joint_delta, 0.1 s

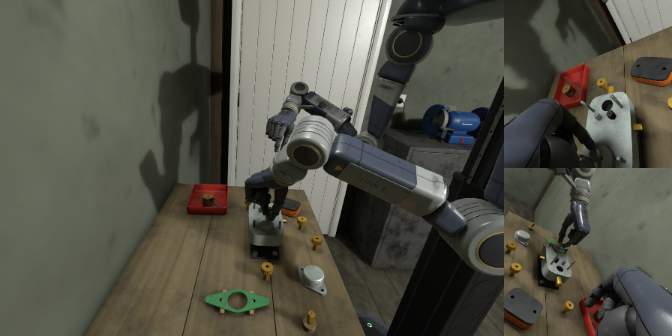R joints 39 12 2 100 59 -110 -77, 396 -257 172, 16 27 -95, 48 82 31, 25, tips 14 19 124, 15 75 125, 6 43 74, -10 40 66, -22 39 60. L joints 4 17 -19 92 31 -81 -44, 458 35 111, 0 0 -100, -48 88 0, 1, tips 15 -35 124, 16 -58 125, 7 -44 70, -10 -41 62, -22 -40 57. Torso joints 730. Base. Camera 534 518 430, -6 -92 -39, -100 4 6

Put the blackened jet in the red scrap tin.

R499500500501500501502501t500500500i500500500m500500500r500500500l500500500 L500500500497504501496499t500497499i500503499m500500500r500500500l501500500 B500500500
